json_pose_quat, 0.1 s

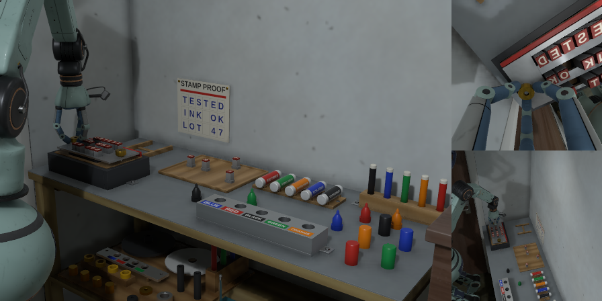R 306 322 84, 0 0 -100, -78 -63 0, 23, tips 0 -20 147, 16 11 147, -17 10 147. Base. Camera -409 -1071 517, 65 70 -29, 74 -68 1
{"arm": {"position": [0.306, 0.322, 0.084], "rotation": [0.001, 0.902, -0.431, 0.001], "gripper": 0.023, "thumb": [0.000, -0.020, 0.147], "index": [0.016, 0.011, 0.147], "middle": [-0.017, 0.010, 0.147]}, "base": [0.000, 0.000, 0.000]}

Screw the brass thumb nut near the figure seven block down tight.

{"arm": {"position": [0.306, 0.322, 0.083], "rotation": [0.001, 0.900, -0.436, 0.001], "gripper": 0.006, "thumb": [0.000, -0.010, 0.142], "index": [0.004, 0.002, 0.140], "middle": [-0.002, 0.002, 0.140]}}
